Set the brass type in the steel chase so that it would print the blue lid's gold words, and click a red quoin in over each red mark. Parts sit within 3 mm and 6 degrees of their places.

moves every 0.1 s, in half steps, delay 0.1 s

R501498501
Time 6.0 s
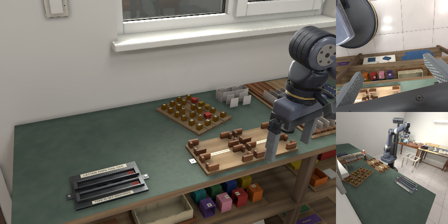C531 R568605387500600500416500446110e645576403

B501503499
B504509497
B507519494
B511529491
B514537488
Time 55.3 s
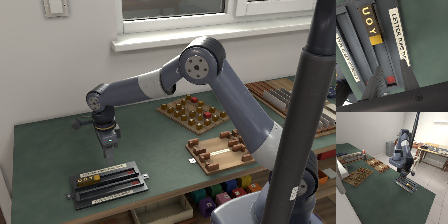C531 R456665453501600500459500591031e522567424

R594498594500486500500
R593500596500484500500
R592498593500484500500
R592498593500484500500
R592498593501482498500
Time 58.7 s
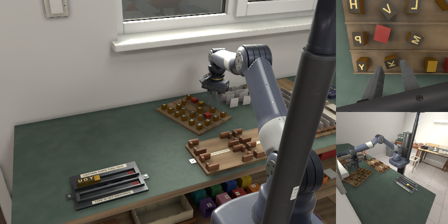C531 R555672557500600500415500552031e568587478

R501524498
R501518498
R501508498501500498469
R501502498
hold
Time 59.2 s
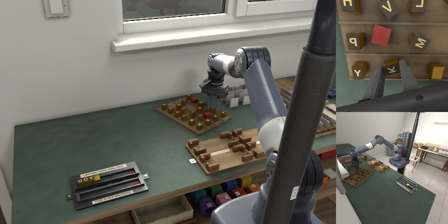C531 R555677557501600500414501551024e568589479

hold
R500494500
R500470500
R498442496
R482430476500502500500
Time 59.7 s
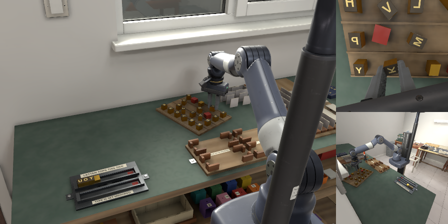C531 R555673557501600500414501551023e568588479

R462434456499504502500
R437456432500508500500
R420480414500510500500
R412494404500512500500
R414496405499514502500
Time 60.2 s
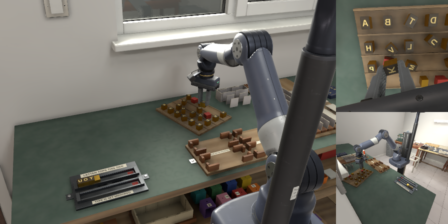C531 R539662541501600500418500557023e563573467

R414498405499516502500
R414498405500516500500
R414498405500518500500
R414498405499518502500
R414498405499518502500
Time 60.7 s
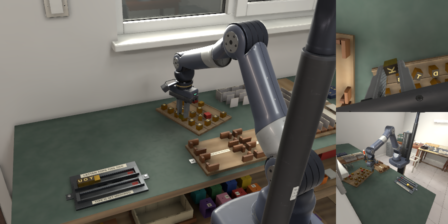C531 R515662515501600501428500569023e553563452

R414498405500520500500
R414498405498520499500
R414498405499518502500
R414498405499518502500
R415498407500518500500
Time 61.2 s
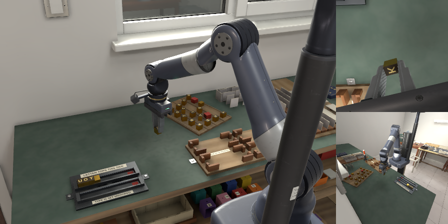C531 R491662489501600500441500581023e543559440

R414498405500518500500
R414498405499518502500
R414498405499516502500
R414498405499514502500
R414500405499514502500
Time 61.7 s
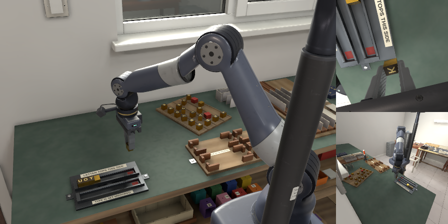C531 R467662463501600500455500589023e532561429

R419504412497512501500
R436522430500508500500
R458538451500504500500
R479538474499502502500
R494528491
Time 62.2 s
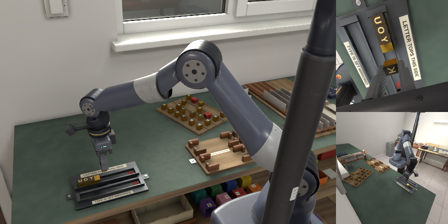C531 R450668444502600500462501593023e520568421

R502514501
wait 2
R503498499
R503500499
R503508499
R504520501
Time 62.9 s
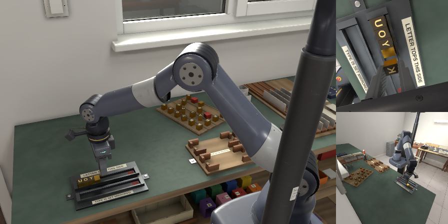C531 R449671444501600500463501593023e518570421

R504524501
R503522499
R501514498
R499508497
R497504498
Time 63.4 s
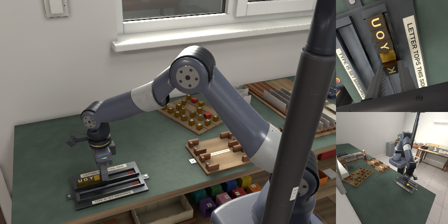C531 R450677444501600500463501593023e516572422

hold
hold
R501498498500500500510
R501498498500500500508
hold
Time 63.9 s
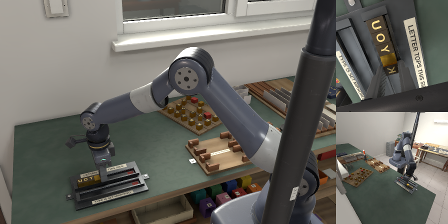C531 R449678444501600500463501593027e515573422

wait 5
R503498502
hold
hold
hold
R503482499
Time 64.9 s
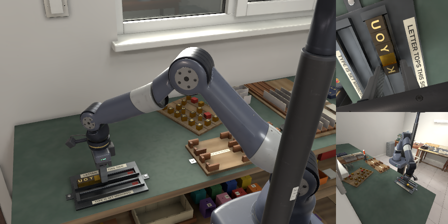C531 R449678444501600500463501593031e515573422

R505464503
R515446521501504503500
R527440546501508503500
R545456574499516502500
R556480596499522502500
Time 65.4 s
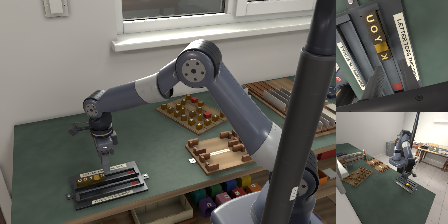C531 R452667449500600500465500594031e521568423

R563494608499528502500
R565498609499532504500
R565498609501534506500
R563498608501536506500
R563498608499538504500
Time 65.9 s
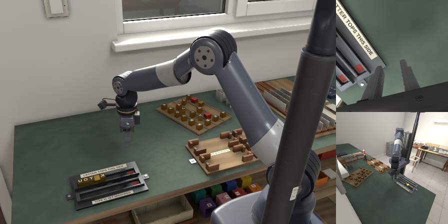C531 R468665477497600499492501600031e530565436

R565498609502540504500
R563498608502540504500
R563498608502540504500
R564500606504540505500
R564498606504540505500
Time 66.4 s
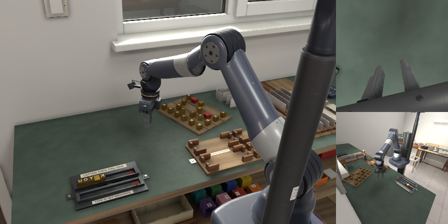C531 R485665508493600501529501596031e538569450

R564498606504540505500
R564498606504538505500
R563498608502536504500
R564500606503532502500
R561500604505528503500
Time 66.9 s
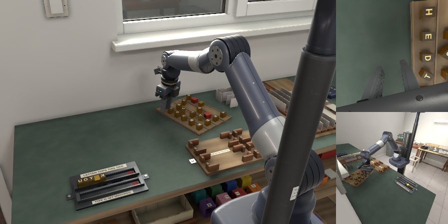C531 R502665537490599507562501579031e546578464

R560500601503526502500
R553508587503520502500
R539518564503512499500
R520522535503506499500
R507526512
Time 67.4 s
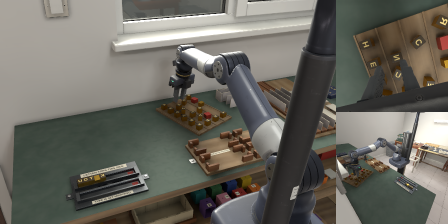C531 R516667562490599511577500564031e551595478

R501514498
hold
hold
hold
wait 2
R499498497
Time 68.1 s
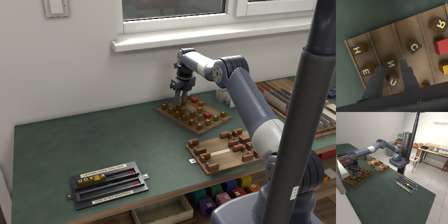C531 R517671564490599512577500563031e552597479

hold
hold
hold
R503508499500498500500
R502516501499494502500
R500522500499494502500
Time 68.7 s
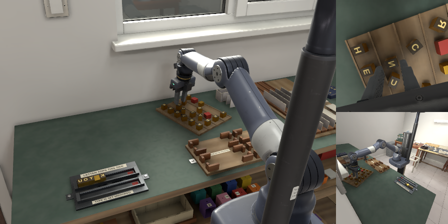C531 R517672564490599512577500564031e552597479

R501524498500496500500
R501516498
R501508498500500500469
R501502498
hold
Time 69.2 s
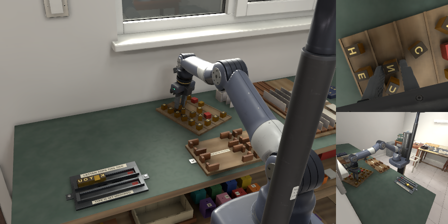C531 R517677564490599511575500566026e551600480

hold
R501494498
R501470498
R499442494
R489430476502496501500
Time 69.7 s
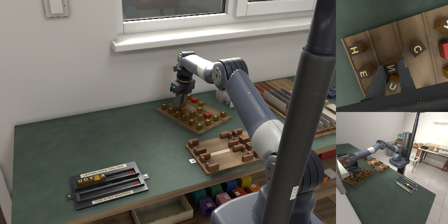C531 R517673564490599511575500566023e552599480

R476434453500490500500
R461456424500484500500
R449480402500478500500
R444492392500472500500
R442496391498470499500
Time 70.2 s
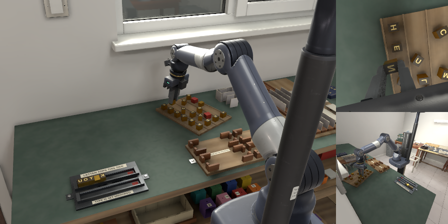C531 R507661545488599510565500576023e549581468

R442498391497468501500
R442498391499464502500
R446496393500462500500
R444496392498462499500
R444498392498460499500
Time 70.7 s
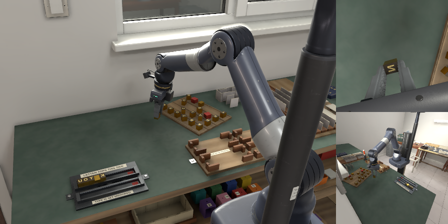C531 R491661515486599506536500593023e544567453

R444498392499460502500
R444498392499460502500
R444498392500462500500
R445498390498462499500
R444496392498464499500
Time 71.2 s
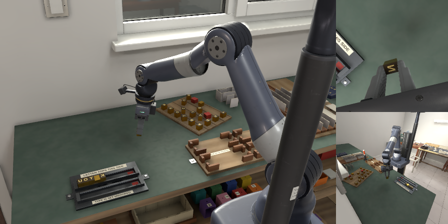C531 R475662486485599500499500600023e539561439

R444496392499466502500
R445498390499468502500
R444500392499472502500
R447506398500476500500
R459522421500482500500
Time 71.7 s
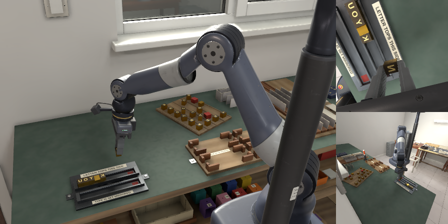C531 R459662456486599495469500595023e532560427

R472536444499490502500
R488536471497496501500
R497528491
R502514501
R502504501
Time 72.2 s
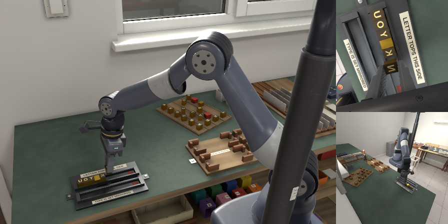C531 R454670446487599493463501593023e526564423

hold
hold
R503510499502500501500
R501522498
R501524498
R503520499
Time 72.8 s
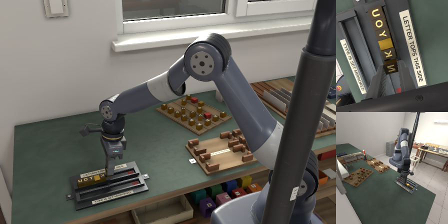C531 R454673446487599494463501593023e524565423

R503516499
R500510500
R497504498
R497500498
hold
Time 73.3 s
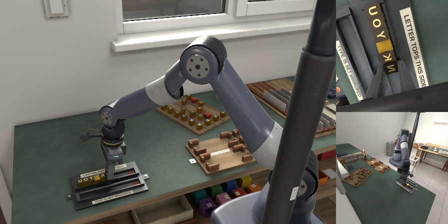C531 R453677445487599494463501593023e522567424

R500498500500500500510
R500498500500500500508
hold
R503498499
hold
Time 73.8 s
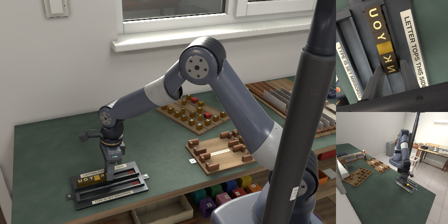C531 R453677445487599494463501593031e522567424

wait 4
R504500501
hold
R502498501
hold
hold
R503482499
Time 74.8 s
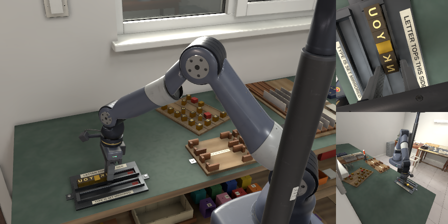C531 R453677446487599494463501593031e522567424

R506464502500498500500
R521446519500492500500
R541440539500484500500
R568458561501468498500
R588482577502454497500
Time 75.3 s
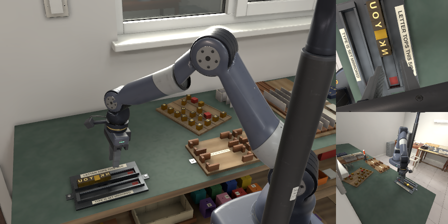C531 R459666451487599493454500589031e528562425

R596494587503444495500
R596498587505436496500
R595500586505430496500
R595500586505426496500
R596498587507422497500
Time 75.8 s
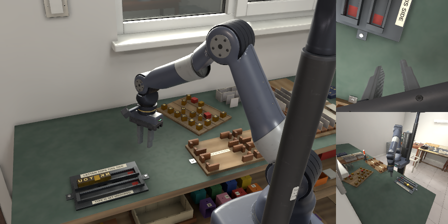C531 R485665475495599491413500549031e539559434

R595498586508422498500
R596498587507422500500
R595498586507424500500
R596498587507428500500
R595500586507432500500
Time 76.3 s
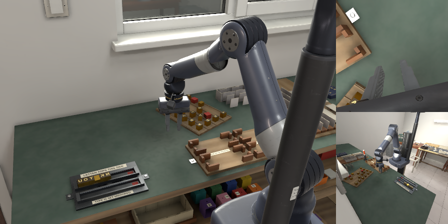C531 R510665499500600496402499479031e549559444

R594500583504438501500
R592502582504446501500
R577510569504460501500
R557520552503474499500
R534526529502486501500
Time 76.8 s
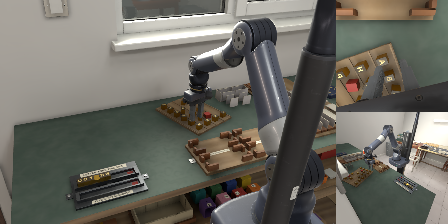C531 R533667520500600499423500436031e559562454

R512526508
R501514498
R499504497
hold
hold
hold
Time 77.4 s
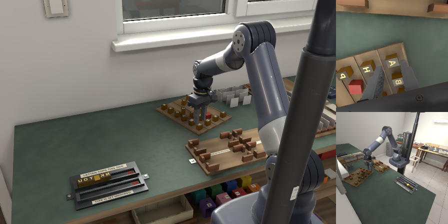C531 R536671522500600500426500433031e560565458

hold
hold
R499498497
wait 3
R501508498
R501518498500502500500
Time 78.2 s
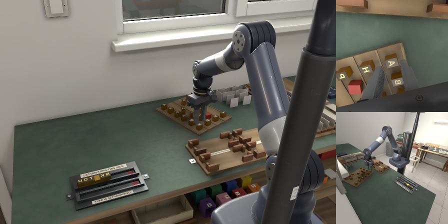C531 R536671522500600500426500433031e560564458

R501524498
R501522498
R501516498
R501508498501500498469
R501504498
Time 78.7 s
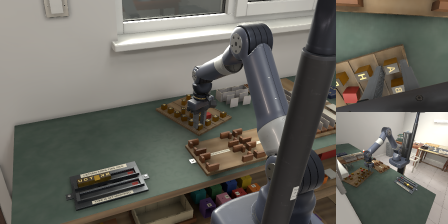C531 R536677522500600500425500434031e559567460

hold
hold
R501494498
R501470498
R498444496500502500500
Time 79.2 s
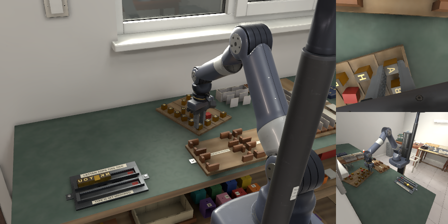C531 R536677522501600500425500434023e559567460

R483430482500508500500
R462434463499518502500
R438456438499532502500
R420480421500546500500
R411494413500558500500
